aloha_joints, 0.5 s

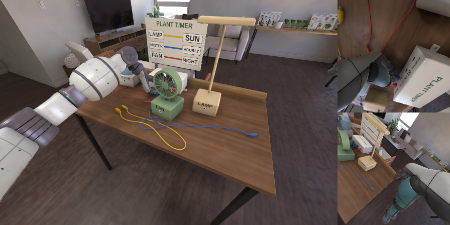R joints 129 88 -57 131 89 -90 42, 535 -397 315, 0 0 -100, 100 0 0, 119, tips 21 -14 152, 30 130 154, 6 130 155. L joints 101 32 -54 74 90 -77 157, 944 83 59, 43 -85 -30, 35 -15 93, 0, tips 21 -60 151, 30 -85 158, 9 -54 93. Torso joints 295. Base. Camera 257 6 452, 75 5 -66, 7 -100 0
[1.764, 0.567, -0.950, 1.291, 1.567, -1.347, 2.747, 0.00, 0.021, -0.060, 0.151, 0.030, -0.085, 0.158, 0.009, -0.054, 0.093, 2.256, 1.536, -1.000, 2.280, 1.551, -1.578, 0.739, 1.00, 0.021, -0.014, 0.152, 0.030, 0.130, 0.154, 0.006, 0.130, 0.155, 0.295, 0.000, 0.000, 0.000]

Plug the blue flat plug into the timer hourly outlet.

[1.761, 0.558, -0.941, 1.275, 1.575, -1.344, 2.735, 0.00, 0.025, -0.066, 0.149, 0.029, -0.074, 0.157, 0.009, -0.054, 0.093, 2.255, 1.535, -1.000, 2.279, 1.551, -1.577, 0.739, 1.00, 0.021, -0.014, 0.152, 0.030, 0.130, 0.154, 0.006, 0.130, 0.155, 0.295, 0.000, 0.000, 0.000]
